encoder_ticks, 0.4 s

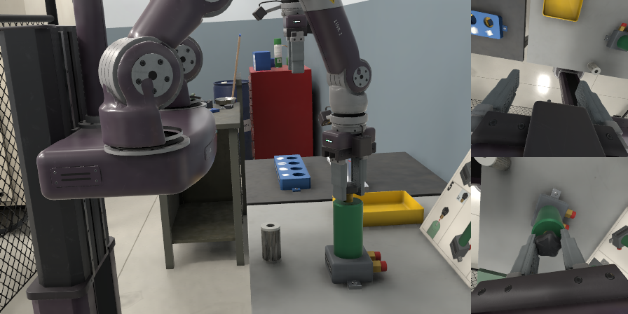R joints -29 40 12 103 1 25 87, 407 2 177, 0 1 -100, 85 52 0, 36. L joints 27 2 10 113 0 55 -27, 343 334 395, 0 0 -100, 0 -100 0, 94. Torso joints 866. Base. Camera 217 -947 496, -3 97 -24, 100 1 -6
1722,2499,2190,3220,2058,2328,3033,36,2356,2075,2159,3330,2048,2676,1739,94,866,0,0,2048

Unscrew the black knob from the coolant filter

1717,2490,2203,3219,2049,2325,2434,26,2358,2073,2159,3332,2049,2676,1738,94,866,0,0,2048
